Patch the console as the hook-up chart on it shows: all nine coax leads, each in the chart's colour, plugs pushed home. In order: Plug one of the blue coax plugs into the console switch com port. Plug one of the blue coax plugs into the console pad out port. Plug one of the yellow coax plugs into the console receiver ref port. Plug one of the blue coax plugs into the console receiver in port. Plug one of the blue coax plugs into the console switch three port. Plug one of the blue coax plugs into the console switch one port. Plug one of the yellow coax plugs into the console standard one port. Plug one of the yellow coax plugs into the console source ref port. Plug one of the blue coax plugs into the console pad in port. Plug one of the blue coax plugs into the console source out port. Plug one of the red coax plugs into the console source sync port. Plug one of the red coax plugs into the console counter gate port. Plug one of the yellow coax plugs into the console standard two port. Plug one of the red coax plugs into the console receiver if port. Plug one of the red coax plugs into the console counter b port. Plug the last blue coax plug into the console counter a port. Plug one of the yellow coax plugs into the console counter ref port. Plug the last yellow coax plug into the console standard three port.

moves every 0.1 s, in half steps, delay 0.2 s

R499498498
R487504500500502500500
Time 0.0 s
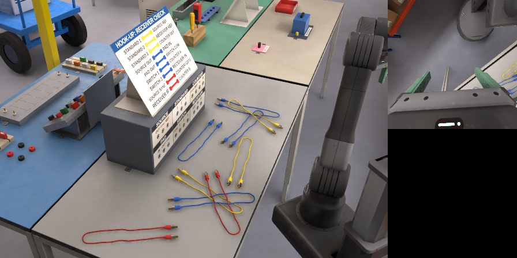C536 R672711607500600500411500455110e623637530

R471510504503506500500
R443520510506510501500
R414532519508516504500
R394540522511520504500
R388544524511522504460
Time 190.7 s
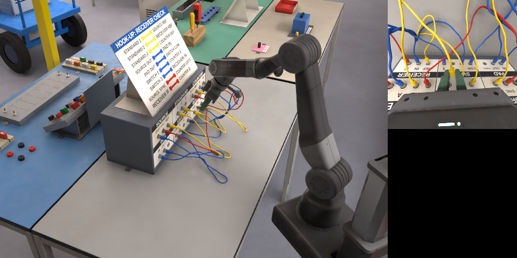C536 R506745617456589515467499406014e579646543

R481508512
R492504503500502500500
hold
hold
hold
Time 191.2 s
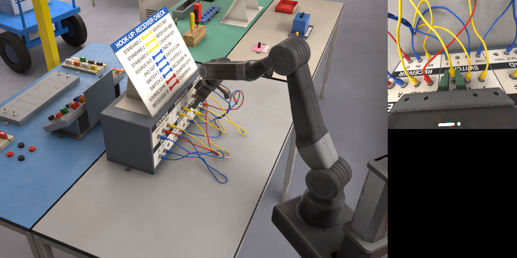C536 R500747621457588518460500408014e575649545

hold
hold
hold
R503496498
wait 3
R497500502
R491500504
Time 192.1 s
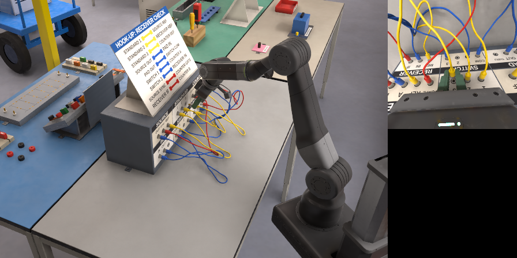C536 R500746621457588518460500408014e575648545

R488500504500502500500
R488498504
R488498504
R486498505
R483498508501500502500
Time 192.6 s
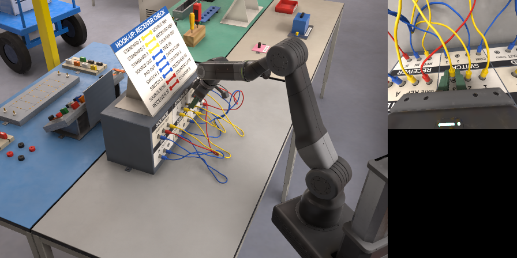C536 R498746622457589519459500409014e573650546

R482500509
R483500508
hold
R497500502
R503500500
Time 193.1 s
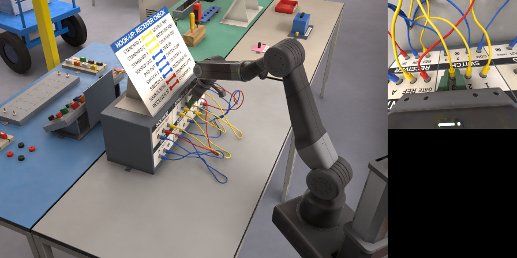C536 R495746623458589518460500408014e570651548

R504500499
hold
hold
R502500499500500500516
hold
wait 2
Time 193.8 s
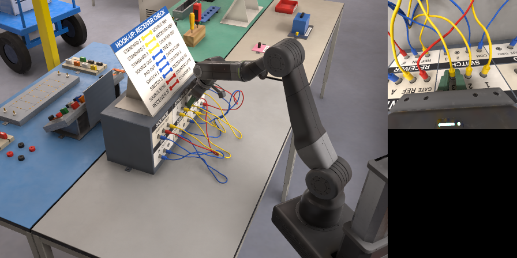C536 R495746623457588519460500409014e571651547

R504498499
hold
R508488497
R511472494
R528444487
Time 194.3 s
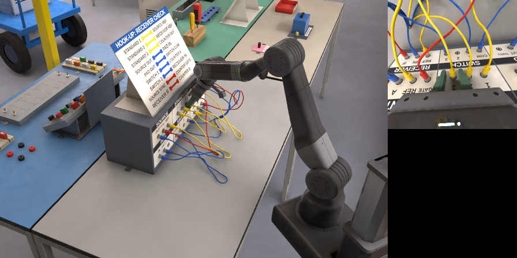C536 R495746623457588519460500409030e571651547

R552416479
R573404471
R584404465
R584420462500500500540
R581448465
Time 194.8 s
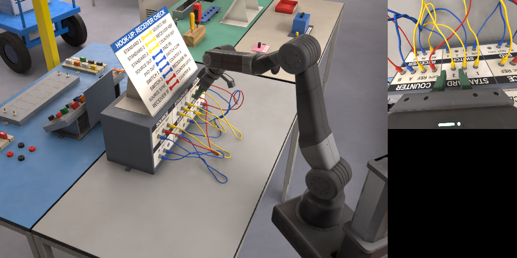C536 R505730619457588519459500409030e583643539

R566476471499500498500
R544498482
R523508490
R509506496
R503500498
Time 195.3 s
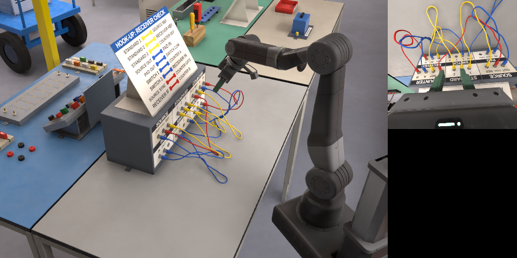C536 R524718610457588519459500409060e599637526

hold
hold
hold
hold
hold
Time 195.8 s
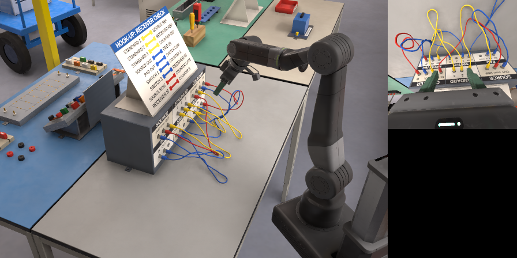C536 R525719610457588519459500409070e599637526

hold
hold
hold
hold
hold
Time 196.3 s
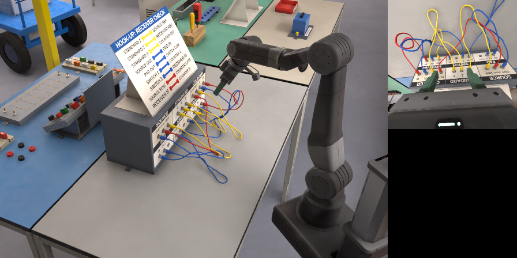C536 R525719610457588519459500409070e599637526

done
